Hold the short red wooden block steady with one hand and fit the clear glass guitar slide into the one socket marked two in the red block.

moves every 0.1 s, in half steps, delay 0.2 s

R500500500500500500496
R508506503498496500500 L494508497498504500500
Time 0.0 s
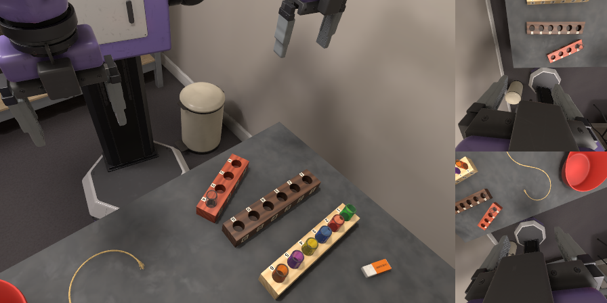C549 R457578322500600500411500455094e399528383 L544578384500600500410500456094e537538466

R521514508498492498491 L489520494494508499494
R542530515495482493500 L478544488488518500500
R563546521493474491491 L466566482482528501496
R579558525492466489500 L459582477476534500500
R585564528492464489491 L455586476474536500495e540560527
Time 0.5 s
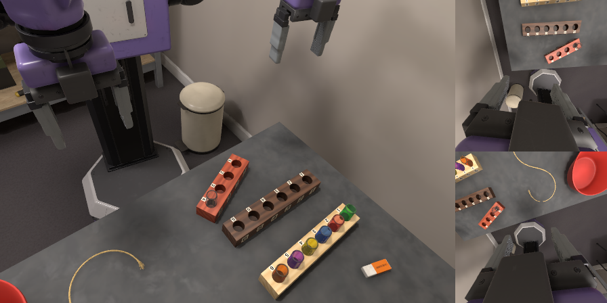C549 R464583325503600498415502447072e401529383 L541585382499600494407497465084e540542469

R585568528490464488500 L457588477473538502500
R581572527490464488491 L459590479473538502496
R579574527490464488500 L461592479473538502500
R577576527492464487494 L462592482471538501497
R573578524490464486500 L464592482471538501500
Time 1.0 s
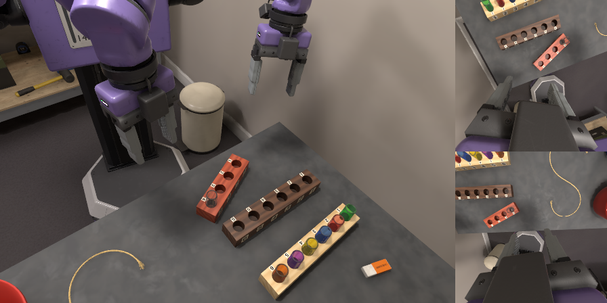C549 R483599331513599493434503425054e408533384 L531605377495596474400493494075e548555474

R569582524490464486500 L468594485473536502500
R563586521490464486500 L472596485474536500500
R558590520492464487500 L476596488474536500500e515560517
R546594516492464487500 L479596490474538500500
R537596512490464488500 L483594493474536500500
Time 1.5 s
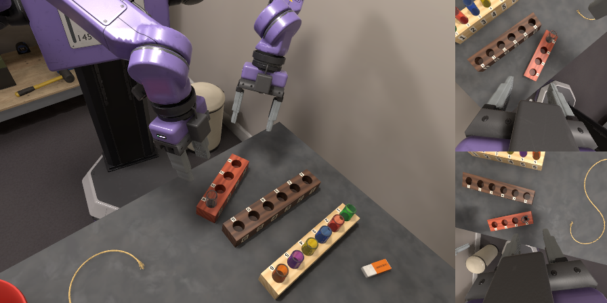C549 R498618336525597492458503409048e415541381 L524626373484589458403495525072e552568477

R525584508492470489500 L489580494478530500500
R513562506493478493500 L494558497484522501500
R504534503497488495500 L498532500490512500500
R500514500
L500504502
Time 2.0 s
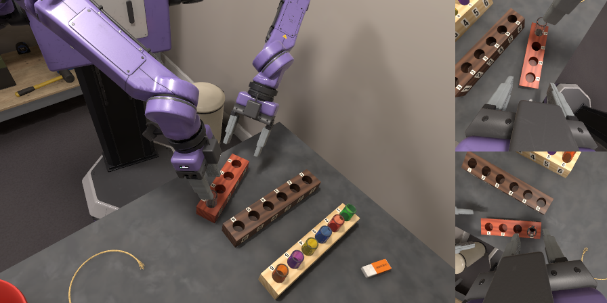C549 R504635338533594493478500402048e418548377 L522643372474582449411500545072e554576479

hold
hold
R500502500 L500500498
R502508498 L497508493
R504520499 L494518487
R509534495 L491534482
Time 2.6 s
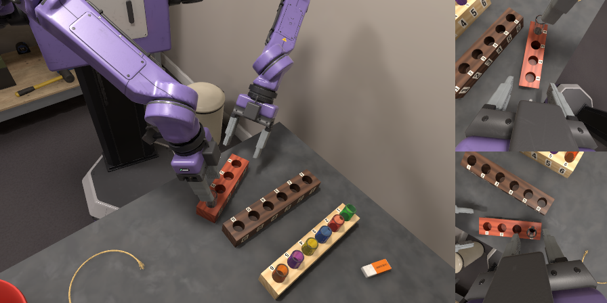C549 R504635338533594493479500402048e418548376 L522643372474582449411500545072e554576479

R509544495 L489544478
R507544495 L491546482
R504538499e504524488 L496540489
R502526500e500518488 L496528497500500500500
R500516502e496512487 L498518500
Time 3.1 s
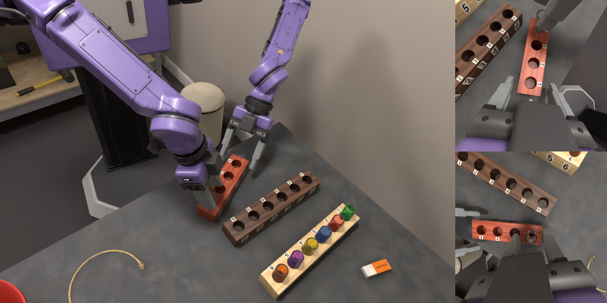C549 R505644337533594493479500402048e420554374 L520652368474582449411500545072e554576471

R500508500
hold
hold
L500500502500500500460
L500500502500500500460
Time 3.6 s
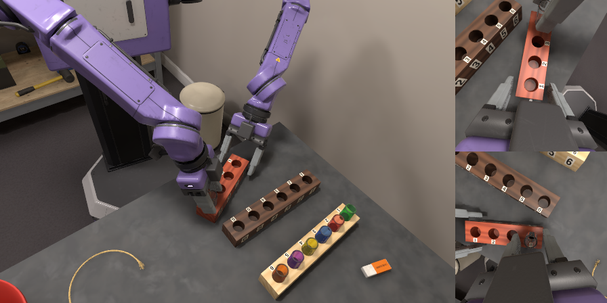C549 R506647337533594493479500402048e420556373 L520655367474582449411500545072e554577470

L500500500500500500460
L500500500500500500490
R500498500500500500460 L500500500500500500490
R500500500500500500460 L500500500500500500490
R500500500500500500460
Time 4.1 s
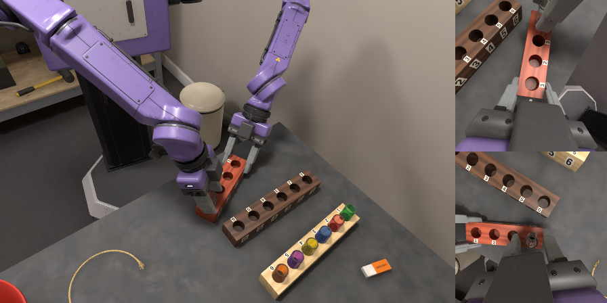C549 R506647337533594493479500402044e420556373 L520655367474582449411500545050e554577470

R498500500500500500490
R498500500500500500490
R500500500500500500490
R500500500
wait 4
R500488500
R500476500
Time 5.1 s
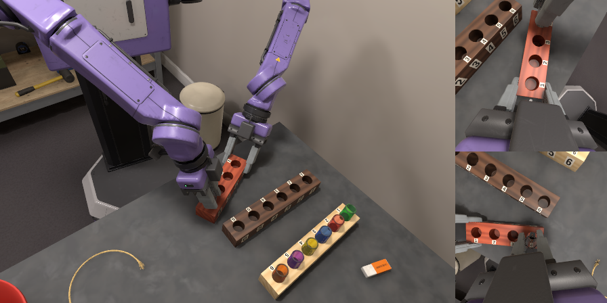C549 R506647337533594493479500402024e420556373 L520655367474582449411500545050e554577470

R500460500
R500454500
R501454504
R506460513
R518474535
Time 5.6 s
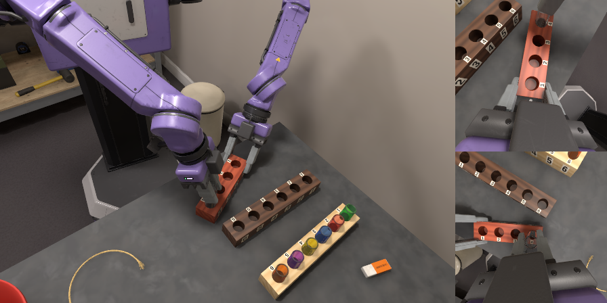C549 R506638338533594493479500402024e418552374 L520655367474582449411500545050e554577470

R531484558e511492520
R540494576e513498518
R542500580e514504514
R533506568e513508508
R524512549e510514502
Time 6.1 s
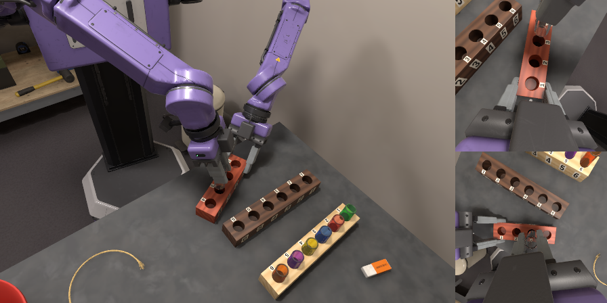C549 R513635352533594493479500402024e421550378 L520655367474582449411500545050e554577470

R514512527e505512497
R506512513e501510494
R501506504500500498500
hold
R500500500
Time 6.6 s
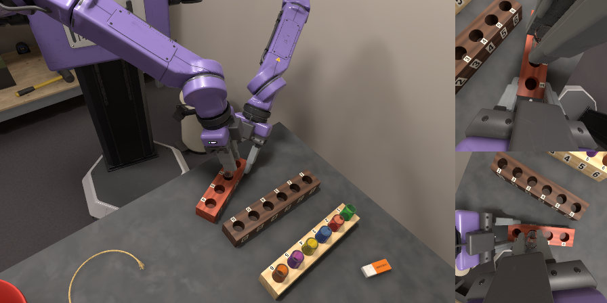C549 R516637357533594493479500402024e422552378 L520655367474582449411500545050e554577470

hold
hold
R500506500
R500510500e499510494
R500514500e498514489
R498514500e498514488
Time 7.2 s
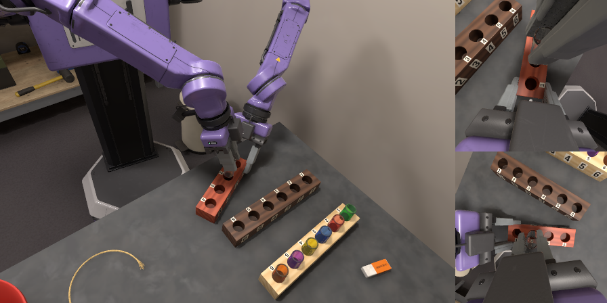C549 R516638357534594493479500402024e422553377 L520655367474582449411500545050e554577470

R498514500e500510490
R500514502
R500518502
R500524500
R500524500
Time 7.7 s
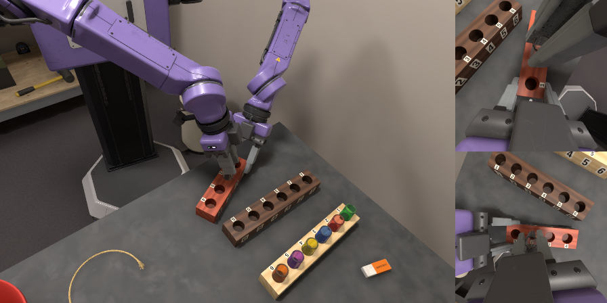C549 R516642357534594493479500402024e422555376 L520655367474582449411500545050e554577470

R500522500
R500520500
R500516500
Re497508493
R498504500
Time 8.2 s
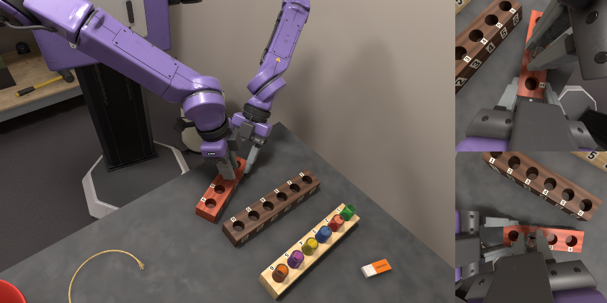C549 R516647357534594493479500402024e423558375 L520655367474582449411500545050e554577470

hold
hold
R500504500500500502528
hold
hold
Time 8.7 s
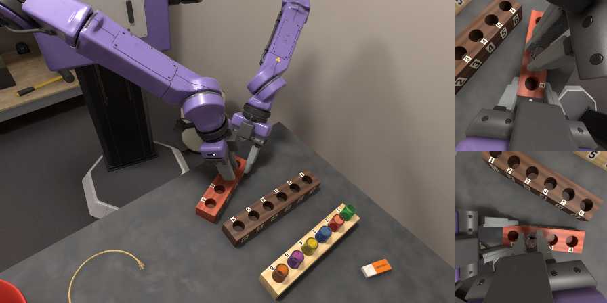C549 R516647357534594493479500402025e423559374 L520655367474582449411500545050e554577470

hold
R498498500 L500500500500500500522
R498488500
R496474501
R489446502
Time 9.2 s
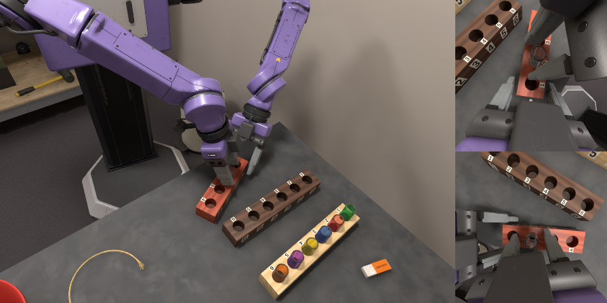C549 R516647357533594493479500402052e423559375 L520655367474582449411500545072e554577470

R481422505 L500498500
R473406506 L500490502
R466406507500500500540 L500482502
R460410508500500500540 L501464506
R456416509500500500528 L505448509
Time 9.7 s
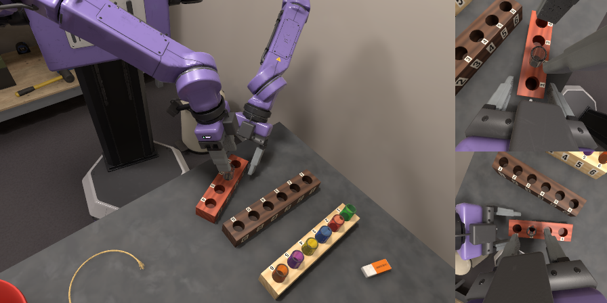C549 R511630358534594492478500402066e416547376 L520653368474582449411500545072e554576471

R460434510 L507426517e499496542
R470456507 L510410524500500500522e498498550
R483480505 L515402531e496502558
L521406534
L519422534
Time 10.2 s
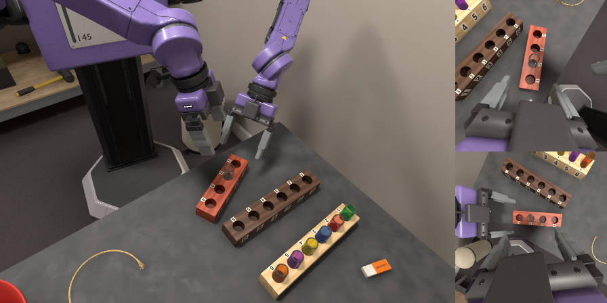C549 R503617360534594492478500402094e407537377 L522634373474582448411500545094e554575481

L514442529
L507468517
hold
hold
hold
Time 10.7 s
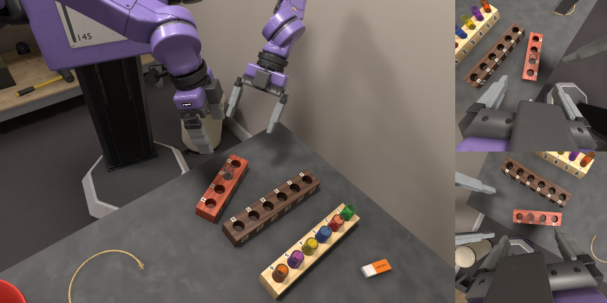C549 R503617360534594492478500402094e407537377 L525625377474582448411500545094e553577488

L500500500
hold
hold
hold
hold
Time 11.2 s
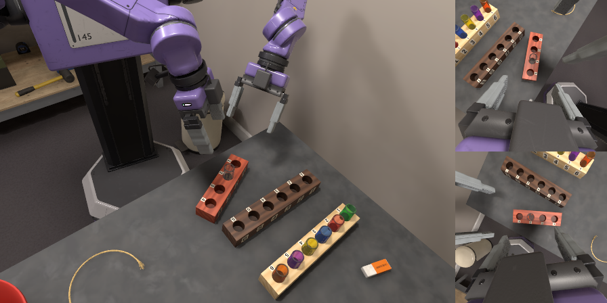C549 R503617359534594492478500402094e407537377 L525625377474582449411500545094e553576488

hold
hold
hold
hold
hold
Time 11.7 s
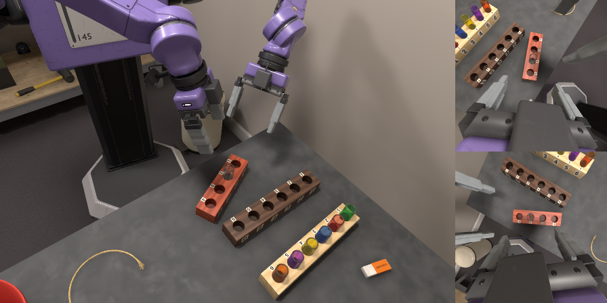C549 R503617359534594492478500402094e407537377 L525625377474582449411500545094e553576488

done
